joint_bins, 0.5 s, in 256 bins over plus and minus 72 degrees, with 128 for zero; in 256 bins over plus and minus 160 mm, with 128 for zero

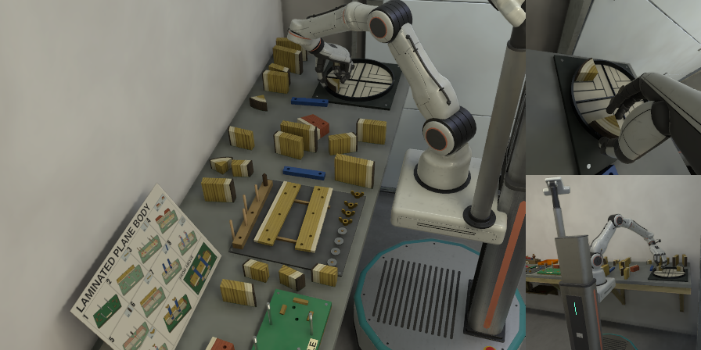R joints 30 36 84 -63 89 94, 511 -422 919, 0 0 -100, -72 -70 0, 50, tips 21 31 176, 34 103 178, 8 102 178, -14 57 93, -31 57 82. Torso joints 496. Base. Camera 51 1382 2164, 30 -67 -68, -94 -32 -9

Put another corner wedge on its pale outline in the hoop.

119 122 126 126 128 126 94 128 128 128 128 128 128 128 128 128 128 128 128 129 127 130 128 128 128 128
